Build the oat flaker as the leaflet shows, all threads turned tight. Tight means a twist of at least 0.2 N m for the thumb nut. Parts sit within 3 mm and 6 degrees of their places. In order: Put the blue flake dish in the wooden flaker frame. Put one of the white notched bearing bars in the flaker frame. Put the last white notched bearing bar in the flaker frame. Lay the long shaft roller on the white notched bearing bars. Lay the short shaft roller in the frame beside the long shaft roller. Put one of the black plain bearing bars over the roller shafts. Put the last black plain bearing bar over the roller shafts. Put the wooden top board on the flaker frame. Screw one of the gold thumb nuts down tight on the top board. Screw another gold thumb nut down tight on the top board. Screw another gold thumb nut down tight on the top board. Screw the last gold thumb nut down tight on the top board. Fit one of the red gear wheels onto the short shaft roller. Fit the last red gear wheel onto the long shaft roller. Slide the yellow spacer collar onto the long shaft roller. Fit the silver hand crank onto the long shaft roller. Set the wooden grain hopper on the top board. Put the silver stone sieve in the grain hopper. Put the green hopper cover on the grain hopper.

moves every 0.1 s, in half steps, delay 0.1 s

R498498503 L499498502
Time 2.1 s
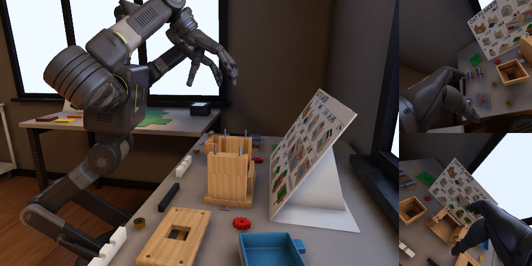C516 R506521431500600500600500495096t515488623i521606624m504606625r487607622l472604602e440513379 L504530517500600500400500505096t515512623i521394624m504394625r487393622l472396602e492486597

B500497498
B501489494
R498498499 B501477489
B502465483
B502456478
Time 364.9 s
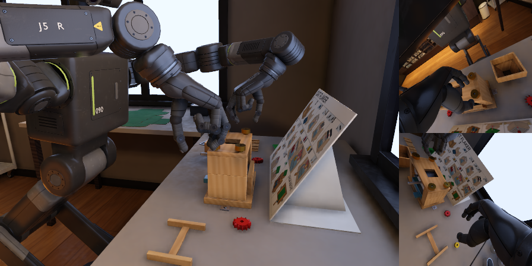C516 R497543366500600500596500529040t515519624i524574625m506574625r490540566l479539559e407498318 L532546438500600501600500509040t516481624i524426625m506425625r490460566l479461559e509503495

L485484458500414500500e502490553
L486490454500410500500e499486558
L485494448498410499500e497480554
L482496446498410499500e494476547
L483498444498410499500e489464536
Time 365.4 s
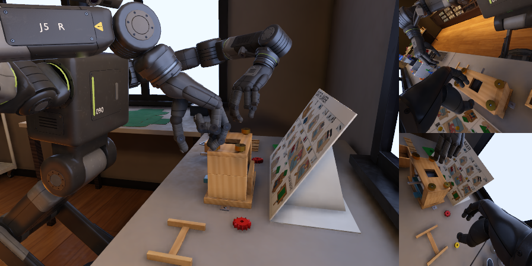C516 R497543366500600500596500529040t515519624i524574625m506574625r490540566l479539559e407499318 L529544426500600501566499575039t516481624i524426625m506425625r490460566l479461559e509498508

L483502444498408499500e485452521
L484504445497410498500e478434504
L485506451497412498500e470420484
L485508455498414499500e454400461
L486514461499418497500
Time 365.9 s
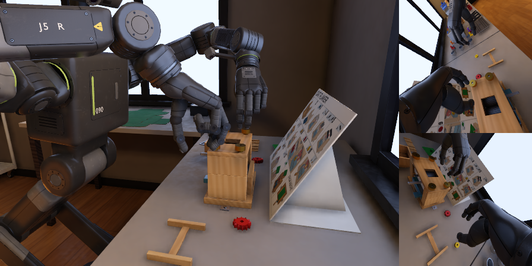C516 R497543366500600500596500529040t515519624i524574625m506574625r490540566l479539559e407498318 L525545411499600501491499600039t516481624i524426625m506425625r490460566l479461559e502480507

L487522466499424497500
L492522477499444497500
L495518487498464499500e459464440
L499512494498482499500e482488470
L499504502
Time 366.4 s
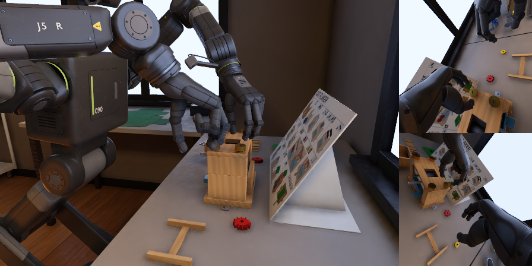C516 R497543366500600500596500529040t515519624i524574625m506574625r490540566l479539559e407498318 L523550404500600500444500583039t516481624i524426625m506425625r490460566l479461559e489464490

hold
L496496502500500500500
hold
L499500502t499495500i500505500m500504500
L499508502e507508497
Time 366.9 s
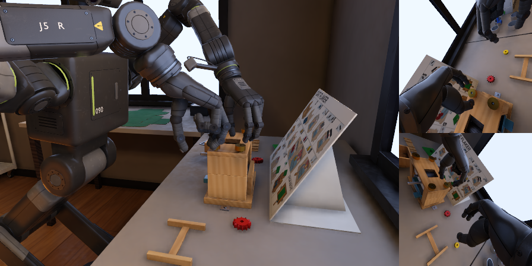C516 R497543366500600500596500529040t515519624i524574625m506574625r490540566l479539559e407498318 L523550404500600500443500582039t515480624i524426625m506426625r490460566l479461559e489464490

L499516502m500504500e509512494
L497522501t500498500m500501500e510514492
L497524501500498500500t501491498i499505499m500504499r500500498l500500498e510514492
L497520501t501500500i500501500m501500500r500500501l500501500
L497514501t501494499i499503500m500503500r500500499l500500499
